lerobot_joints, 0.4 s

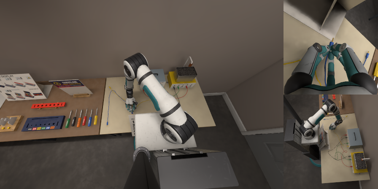R joints -34 66 99 -154 -53 118, 301 267 868, -64 -1 -77, 23 95 -20, 6, tips 0 -11 145, 11 -4 145, 7 8 146, -6 10 146, -12 -6 146. Torso joints 866. Base. Camera 6 185 1792, 45 -3 -89, -7 -100 0
{"j1.pos": -33.6, "j2.pos": 65.9, "j3.pos": 98.9, "j4.pos": -154.1, "j5.pos": -53.3, "j6.pos": 118.4, "grip.pos": 4, "thumb_x.pos": 0.0, "thumb_y.pos": -10.6, "thumb_z.pos": 145.2, "index_x.pos": 10.7, "index_y.pos": -3.6, "index_z.pos": 145.0, "middle_x.pos": 6.5, "middle_y.pos": 8.3, "middle_z.pos": 145.5, "ring_x.pos": -5.7, "ring_y.pos": 10.3, "ring_z.pos": 146.4, "little_x.pos": -12.0, "little_y.pos": -6.0, "little_z.pos": 146.2, "t1.pos": 866.0, "forward.pos": 0.0, "left.pos": 0.0, "turn_left.pos": 0.0}

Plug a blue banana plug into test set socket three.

{"j1.pos": -28.5, "j2.pos": 62.8, "j3.pos": 105.2, "j4.pos": -143.2, "j5.pos": -49.3, "j6.pos": 119.6, "grip.pos": 0, "thumb_x.pos": 0.0, "thumb_y.pos": -7.5, "thumb_z.pos": 143.5, "index_x.pos": 5.6, "index_y.pos": -1.8, "index_z.pos": 142.1, "middle_x.pos": 2.9, "middle_y.pos": 3.7, "middle_z.pos": 142.7, "ring_x.pos": -2.3, "ring_y.pos": 3.0, "ring_z.pos": 142.4, "little_x.pos": -5.5, "little_y.pos": -1.9, "little_z.pos": 142.6, "t1.pos": 866.0, "forward.pos": 0.1, "left.pos": 0.0, "turn_left.pos": 0.0}
